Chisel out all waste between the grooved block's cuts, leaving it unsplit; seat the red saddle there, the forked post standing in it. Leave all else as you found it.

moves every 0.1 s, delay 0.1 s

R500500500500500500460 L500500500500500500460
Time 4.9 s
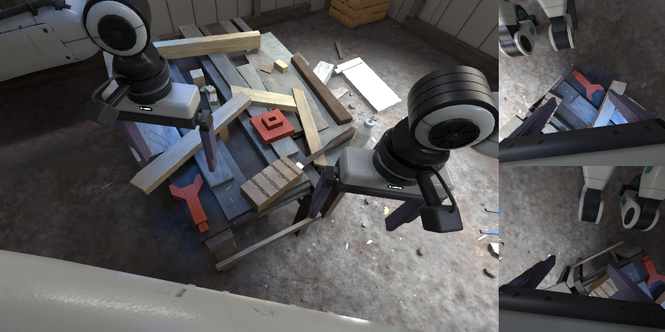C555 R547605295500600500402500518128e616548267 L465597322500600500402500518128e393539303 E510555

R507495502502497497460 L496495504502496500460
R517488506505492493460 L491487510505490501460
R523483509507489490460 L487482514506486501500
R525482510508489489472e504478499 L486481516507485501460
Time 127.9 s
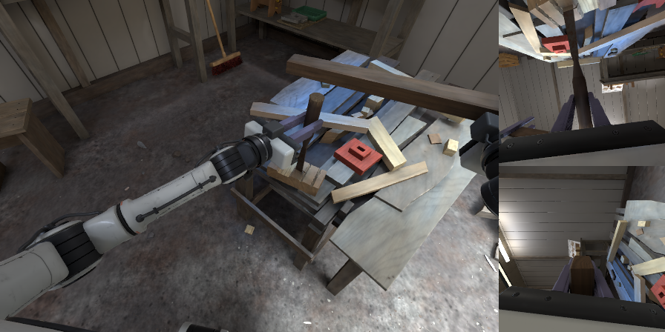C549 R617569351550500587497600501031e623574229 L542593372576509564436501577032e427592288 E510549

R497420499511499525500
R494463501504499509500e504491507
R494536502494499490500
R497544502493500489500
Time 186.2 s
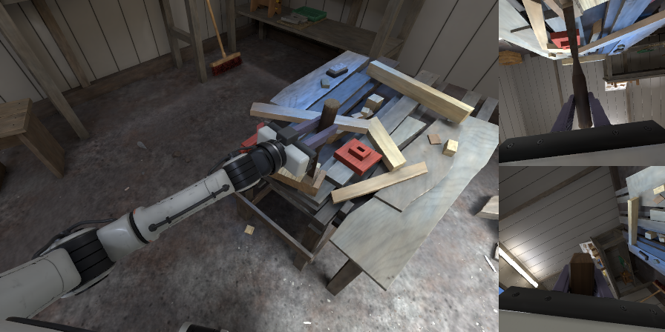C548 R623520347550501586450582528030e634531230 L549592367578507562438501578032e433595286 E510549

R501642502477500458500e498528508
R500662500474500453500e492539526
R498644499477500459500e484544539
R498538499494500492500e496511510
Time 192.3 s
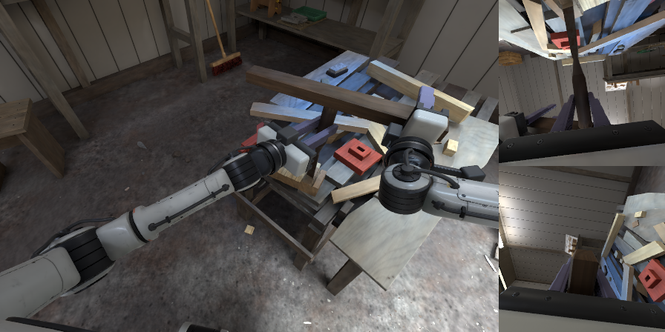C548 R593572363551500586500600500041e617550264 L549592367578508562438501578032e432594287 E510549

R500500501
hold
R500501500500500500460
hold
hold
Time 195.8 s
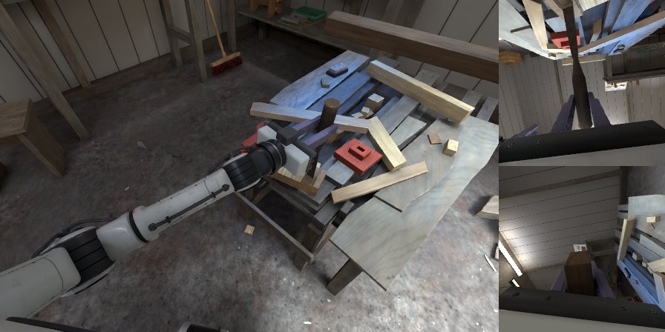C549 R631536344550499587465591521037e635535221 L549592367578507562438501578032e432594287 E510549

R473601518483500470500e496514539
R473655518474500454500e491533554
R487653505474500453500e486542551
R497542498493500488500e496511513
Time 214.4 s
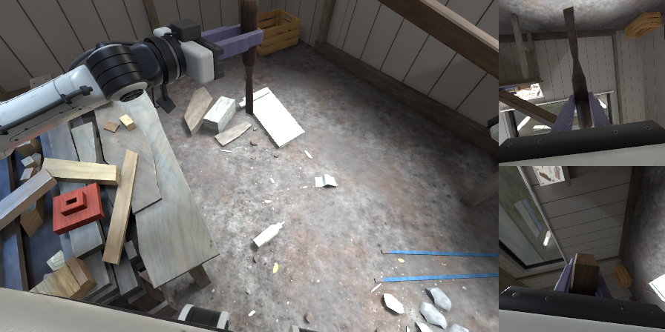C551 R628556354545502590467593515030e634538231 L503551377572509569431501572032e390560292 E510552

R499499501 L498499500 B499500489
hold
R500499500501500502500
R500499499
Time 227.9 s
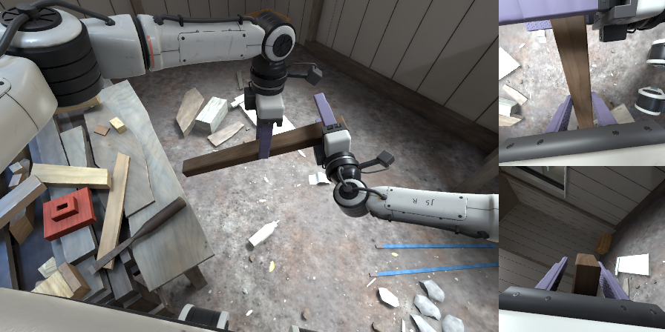C551 R547598377495500600528596502070e604562273 L509611353498600499508499400046e446532316 E510552

hold
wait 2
R501500491
R502500474
R502500462
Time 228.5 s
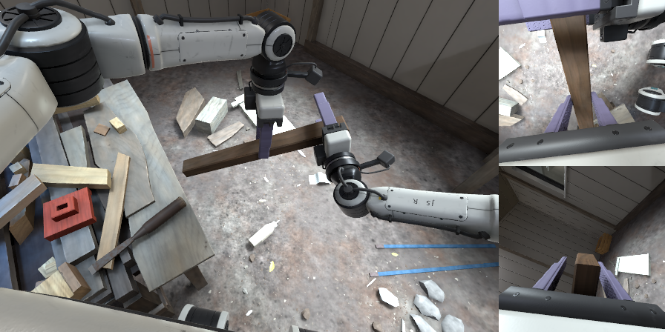C551 R547598376495500600528596502075e605562272 L509611353498600499508499400046e446532316 E510552

R503500460e515500485
R503500460e514500485
R502500460e513503484
R509497464e516499482
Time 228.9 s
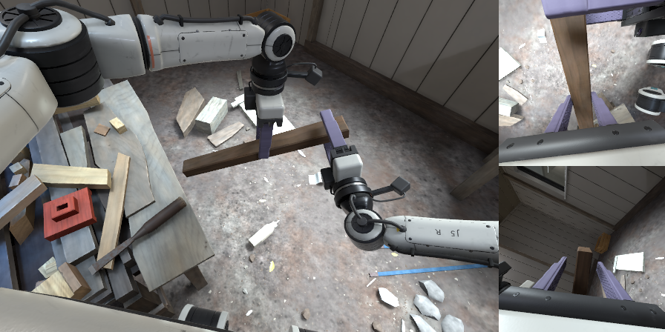C551 R548598359495500600528596501075e611562265 L509611353498600499508499400046e446532316 E510552

R521490472e522490478
R532485483e526482474
R539481494e527477471
R542478500e525475469 L492498503501504501500
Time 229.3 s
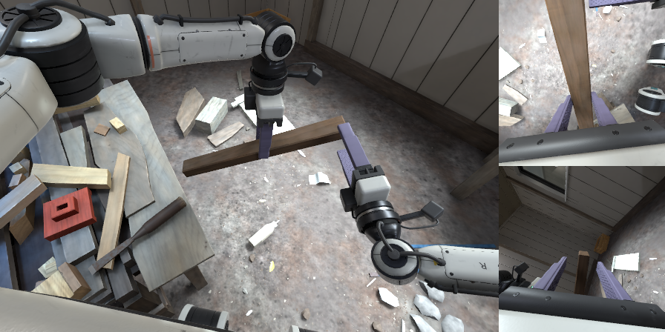C551 R556595347495500600528596501075e620558255 L509611353498600499508499400046e446532317 E510552

R544478501e523474467 L477498509502511502500
R534483501 L466498514502516504500
R516492500 L463498516502517504500
L464498515502517504500
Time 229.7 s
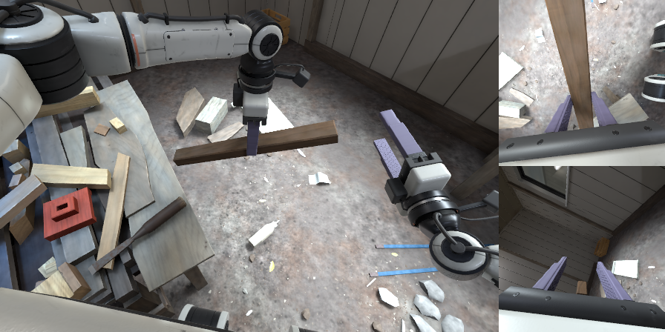C551 R573586347495500600528596501075e630548242 L500611357495600502493502400046e440532317 E510552

L464498516502517505500e480494498
L465499515502517505500e482493498
L464498515502516505500
L463498515502516504500
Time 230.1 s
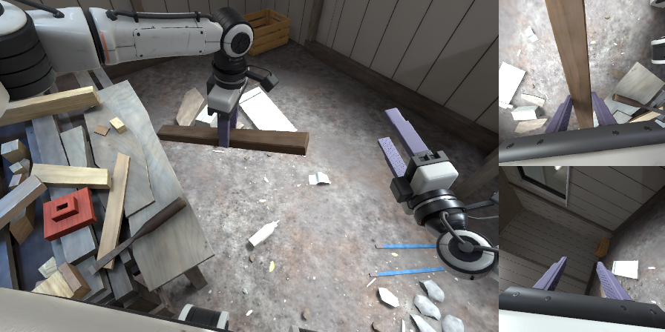C551 R574586346495500600528596502075e630548241 L485611364490599508466504406046e431530316 E510552

L464498516502517504500
L465499516503517505500
L465499516503516505500
L462502516502516504500e479497494
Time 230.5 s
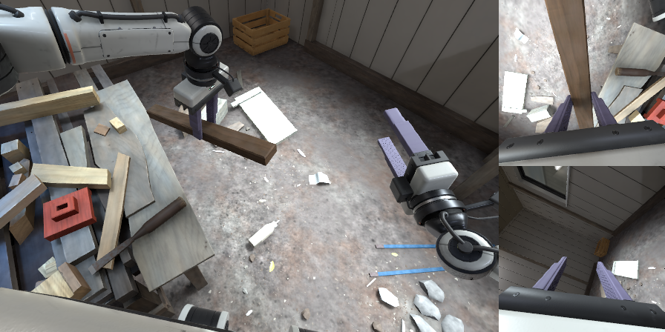C551 R574586346495500600528596502075e630548241 L469611371487598515443504418046e421529315 E510552

L459508517502516504500
L458516518502514504500
L459523517502511503500
L461527517502508503500
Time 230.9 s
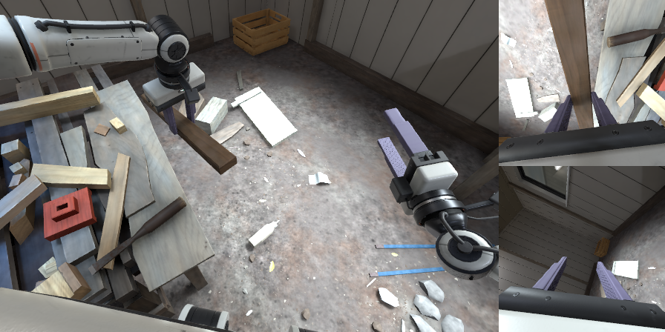C551 R574586346495500600528596502075e630548242 L452615379485597521424503435046e412531312 E510552

L463529516501507502500
L464531515501506502500
L464531515501506502500e498516498
L464531515502506502500e500515499
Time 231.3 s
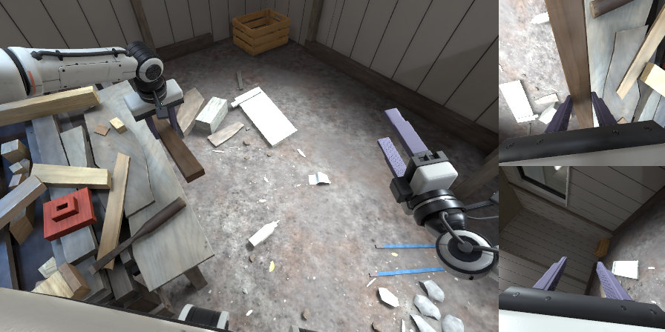C551 R574586346495500600528596501075e630548242 L435628386485596525417501444046e407539310 E510552

L464530516502506502500
L472523512501505502500
L488510506
L499500502501500500500
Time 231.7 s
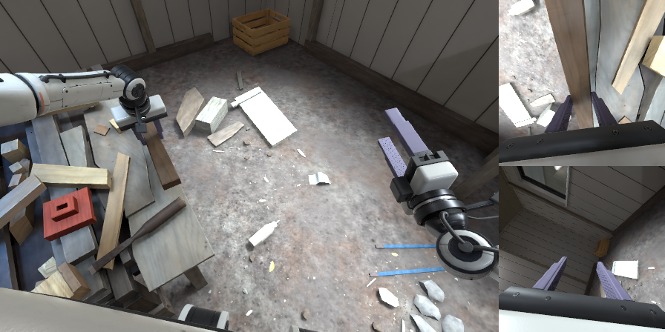C551 R574586346495500600528596501075e630548241 L420642392485595527412500453046e408546309 E510552

hold
hold
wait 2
L501497500
hold
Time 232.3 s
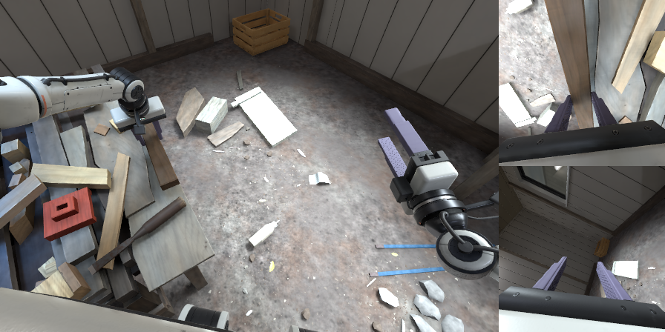C551 R574586346495500600528596502075e630548241 L420642393485595528412500453046e408547309 E510552

L500497500
hold
hold
L500510499501500501500
L500521499502500501500
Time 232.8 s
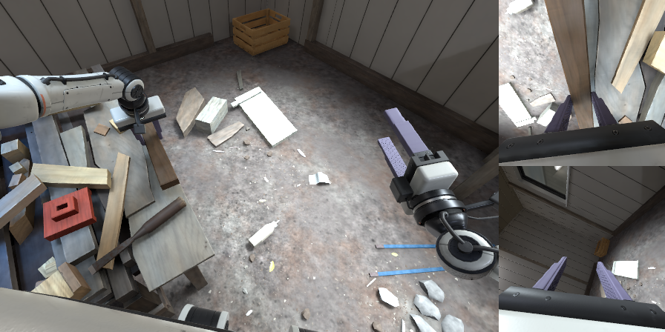C551 R574586346495500600528596502075e630548241 L420642393485595528412500453046e408546309 E510552

L500523498501500501500
L500516499501500501500
L500512500
L500509500
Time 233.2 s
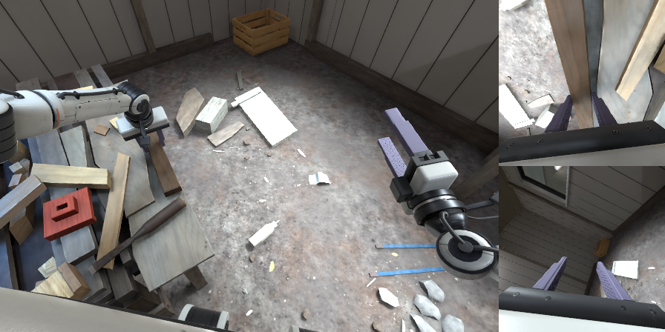C551 R574586346495500600528596502075e630548241 L420651392484594529412500453046e411552309 E510552

hold
L500503499
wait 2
L500503499500500500522
hold
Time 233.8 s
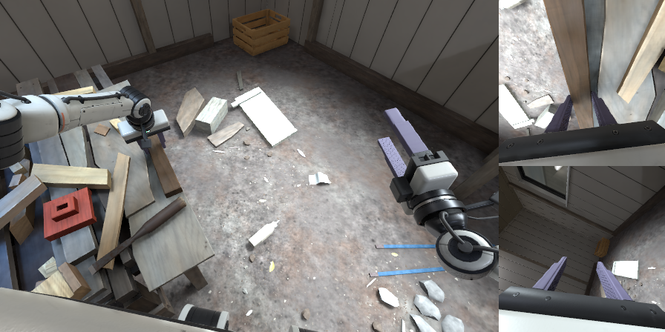C551 R574586347495500600528596502075e630548242 L420652393484594530412500453046e412553309 E510552

hold
hold
hold
hold
hold
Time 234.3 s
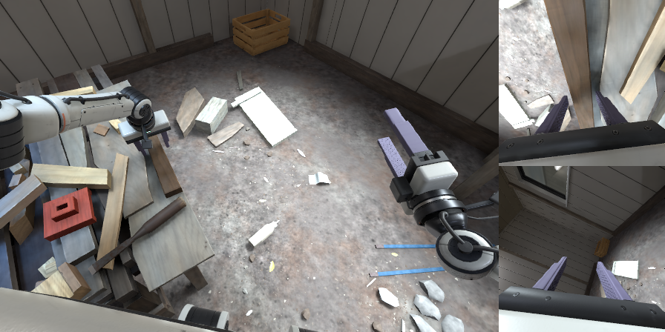C551 R574586347495500600528596502075e630548242 L420653393484594530412500453067e412553309 E510552

hold
L499493499
L499478499
L500465498e484475499
L502460495499499499500e483472498
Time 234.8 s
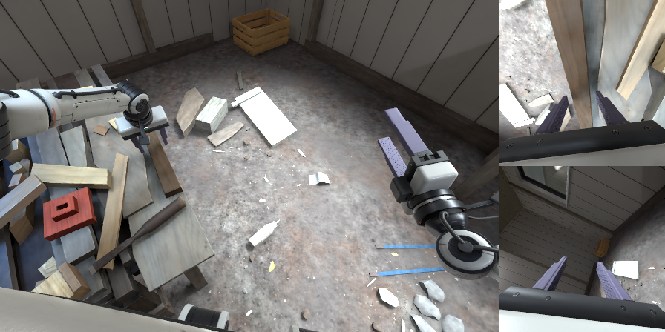C551 R574586346495500600528596502075e630548242 L420646392484594530412500453068e410551309 E510552

L504459488498498499517e481473495
L507458481497497498500e479475492
L509458476496497497500e480474491
L510459473495496496500e481477490
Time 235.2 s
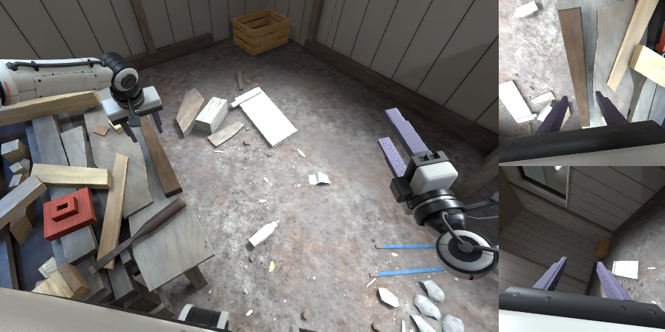C551 R574586347495500600528596502075e630548242 L422628386485595527414501450068e401539306 E510552

L511462469494495496500
L513466465493495496500
L515471461493495495500
L516476457493494495500
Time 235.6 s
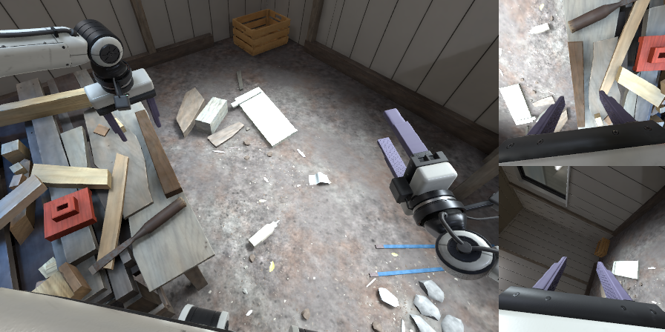C551 R574586346495500600528596502075e630548242 L427613372489598519417501444085e392530301 E510552

L517479455492493495500
L518480454491493494500e488491488
L518479454492493494500e489491488
L517479454492493495500e489492487
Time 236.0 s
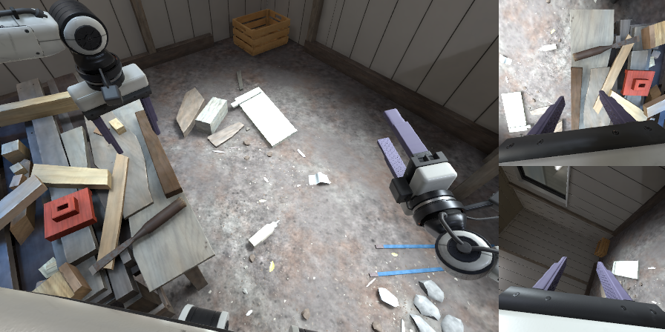C551 R574586347495500600528596502075e630548242 L434604353495600508423502436085e386527295 E510552

L513485464493495496500e492498491
L507493483e496500496
Le500499500
L501500500
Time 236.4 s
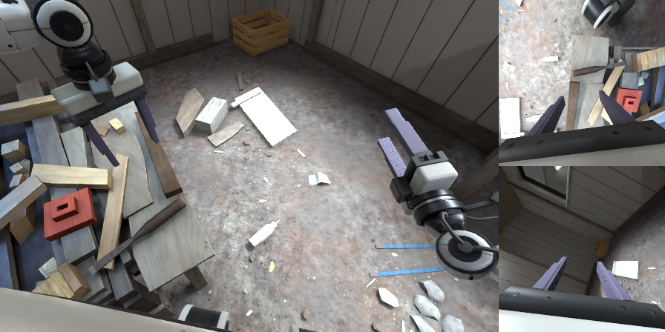C551 R574586347495500600528596502075e630548242 L438598341499600501427500431085e382525291 E510552

hold
hold
hold
L500501500
L500502500
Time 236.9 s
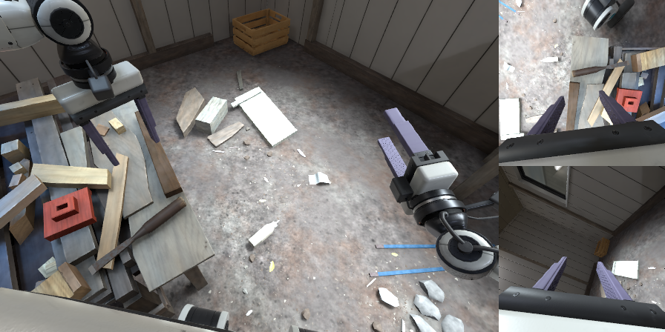C551 R574586346495500600528596502075e630548242 L438598341499600501427500432085e382524291 E510552

L500502500
hold
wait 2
B500500495
B500500483
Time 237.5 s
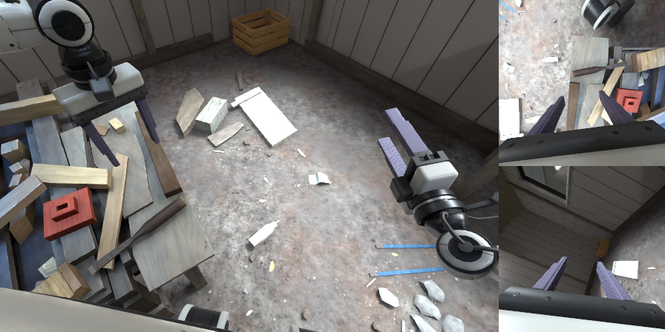C551 R574586346495500600528596502075e630548242 L438598341499600500427500432085e382524291 E510552

L500500500 B500500469
R501500499 L501500500 B500500456
B500500445
R501500500 L501500501 B500500436
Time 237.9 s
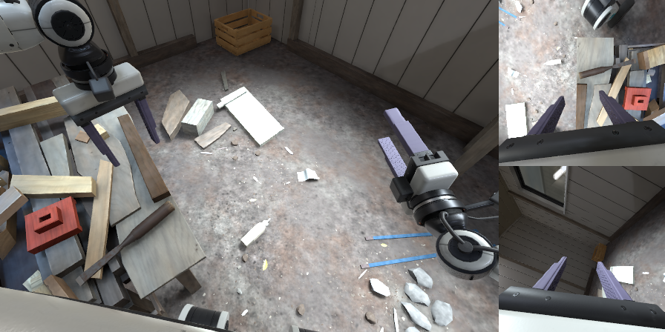C551 R574586346495500600528596502075e630548239 L438598341500600501427500432085e384524293 E510552

R501500500 B500500430
L501500500 B500500427
B500500426
B500500429
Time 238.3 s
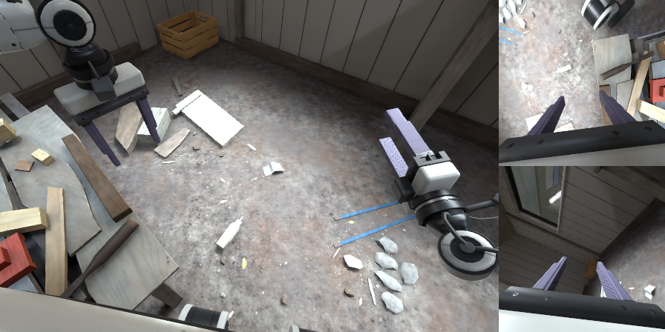C551 R574586346495500600528596502075e630548241 L438598341499600500427500432085e383524292 E510552

B500500434
B500500442
L499500500 B500500452
L499500500500500499500 B500500465
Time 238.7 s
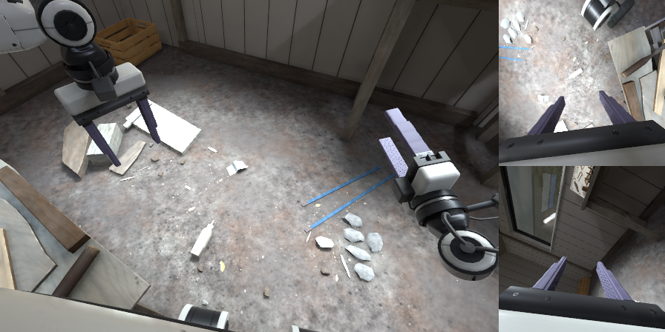C551 R574586346495500600528596502075e630548241 L439598341499600500427500432085e383524292 E510552

R499500501 L499500500 B500500479
L499500500 B501500491
R499500501 L499500499 B507500496
B517500494
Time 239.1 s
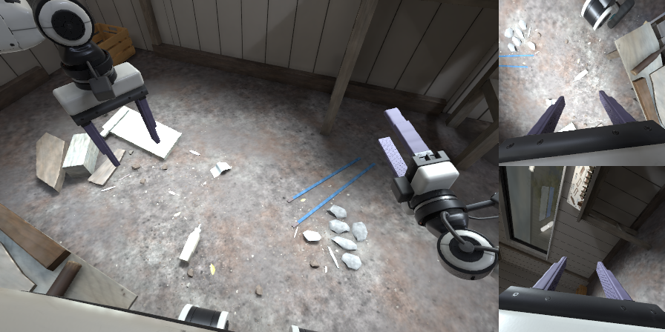C551 R574586346495500600528596502075e630548241 L438598341500600500427500432085e382524291 E510552

B530500488
R500501500 B541499482
B550499478
L501500501 B557499476
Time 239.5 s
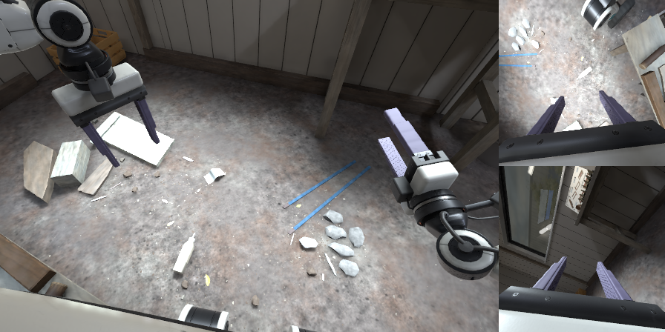C551 R574586347495500600528596502075e630548242 L438598341500600500427501432085e382524291 E510552

B562499474
R501500500 B564498472
R501500500 B564498472
B563498473
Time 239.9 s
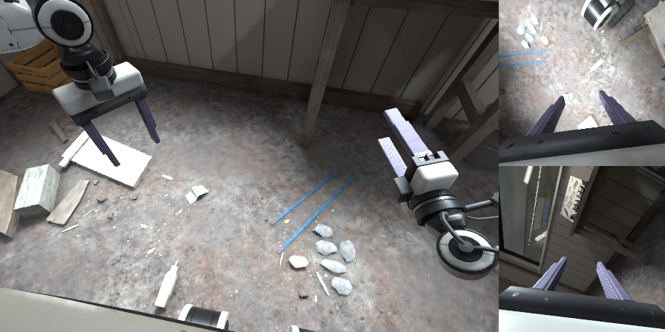C551 R574586346495500600528596501075e630548241 L438598341500600500427500432085e382524291 E510552

B559499475
B552499477
B544499481
B535499485
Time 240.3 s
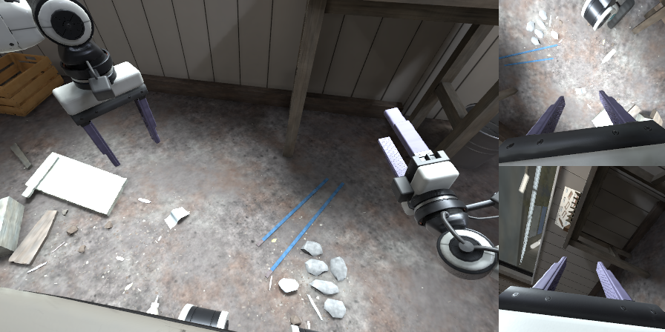C551 R574586346495500600528596501075e630548241 L438598341500600500427500432085e382524291 E510552

R499500500 L499500499 B524500490
B512500495
hold
hold
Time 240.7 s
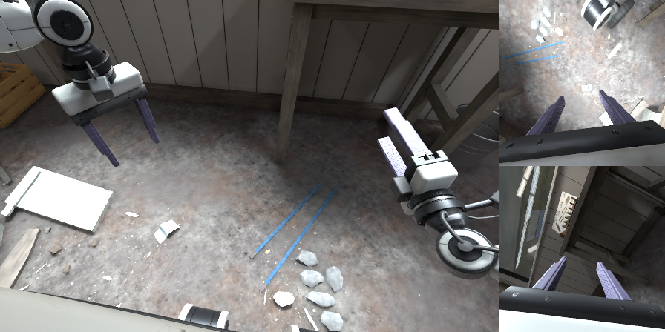C551 R574586346495500600528596502075e630548241 L438598341500600500427500432085e382524291 E510552

hold
hold
hold
R500503500 L500503500
R500509500e500509500 L500510500e500509500
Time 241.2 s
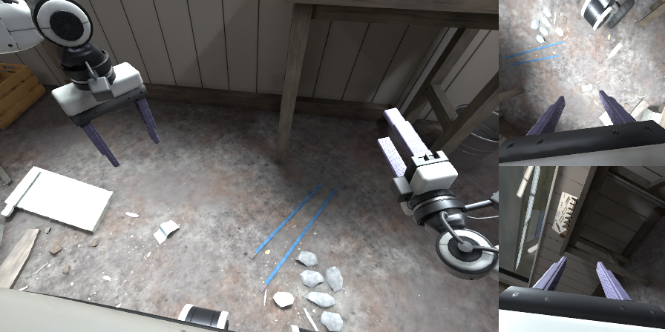C551 R574586346495500600528596502075e630548242 L438598341500600500427500432085e382524291 E510552

R500518500e500518500 L500518500e500518500
R500524500e500523500 L500524500e500523500
R500526500e499524501 L500525500e500523500
R500523500e499522501 L500523500e500522500
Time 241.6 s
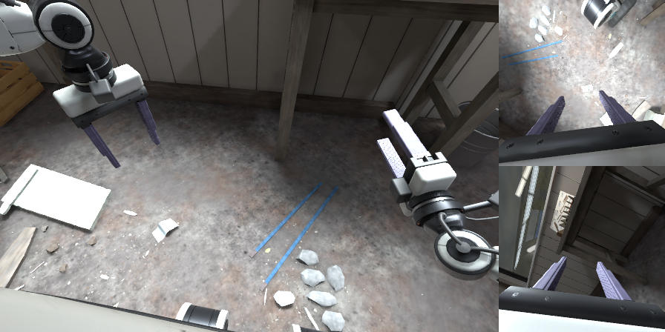C551 R574587346495500600528596502075e630548242 L438599341500600500427500432085e382525291 E510552

R500520500e500520500 L500520500e500520500
R500514500e501517499 L500515500e500518500
Re502510498 Le499511500
R500501500
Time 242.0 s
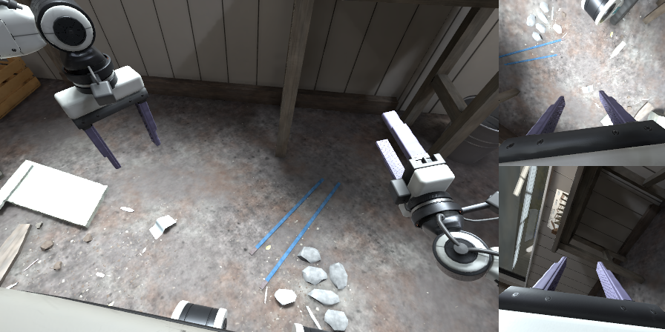C551 R574588346495500600527596502075e630550242 L438600341500600500427500432085e382526291 E510552

L500499500
hold
hold
hold
L500502501
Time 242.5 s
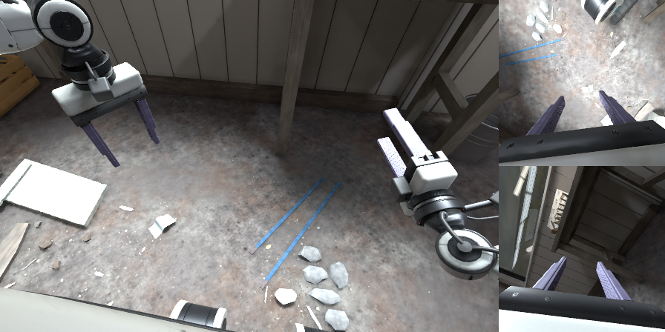C551 R574586346495500600528596502075e630548242 L438598341500600500427500432085e382525291 E510552

L501505503501501500500
L502509505502502500500
L502514507502503500500
L502519509503504499500
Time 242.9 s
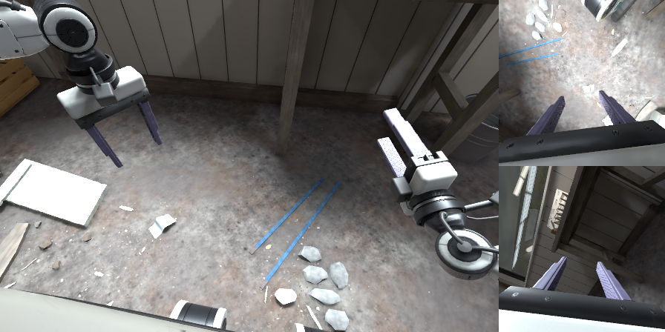C551 R574586346495500600528596502075e630548242 L439601342500600502426501433085e382525291 E510552

L503523512505506499500
L505527513506507499500
L506532514506509499500
L507536514507511499500
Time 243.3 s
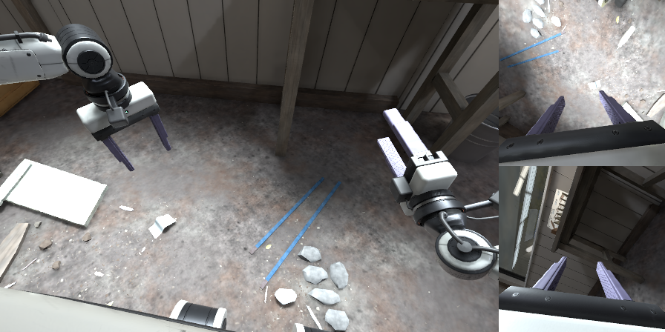C551 R574586346495500600528596502075e630548242 L440612348502600509420507441085e383529293 E510552

L508540513508513499500e504520503
L509544512508514499500e504524503
L510547510509516499500
L511550508511520500500
